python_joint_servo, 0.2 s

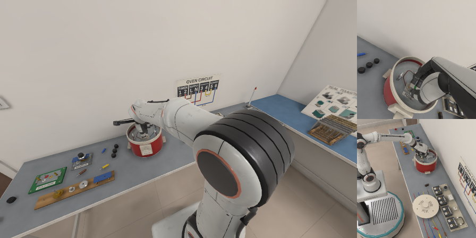R joints -15 -2 117 -33 37 29, 595 119 149, 0 1 -100, 99 -12 0, 12, tips 21 48 176, 34 81 178, 9 80 178, -14 60 79, -31 59 72. Torso joints 384. Camera 21 124 682, 73 -30 -61, -38 -92 0
arm.servo_j([-0.265, -0.039, 2.045, -0.579, 0.650, 0.506])
arm.gripper.move(0.012)
arm.move_thumb(0.021, 0.048, 0.176)
arm.move_index(0.034, 0.081, 0.178)
arm.move_middle(0.009, 0.080, 0.178)
arm.move_ring(-0.014, 0.060, 0.079)
arm.move_little(-0.031, 0.059, 0.072)
torso.move(0.384)

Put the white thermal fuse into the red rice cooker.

arm.servo_j([-0.264, -0.037, 2.044, -0.576, 0.650, 0.504])
arm.gripper.move(0.015)
arm.move_thumb(0.021, 0.046, 0.176)
arm.move_index(0.034, 0.083, 0.178)
arm.move_middle(0.009, 0.082, 0.178)
arm.move_ring(-0.014, 0.061, 0.079)
arm.move_little(-0.030, 0.059, 0.072)
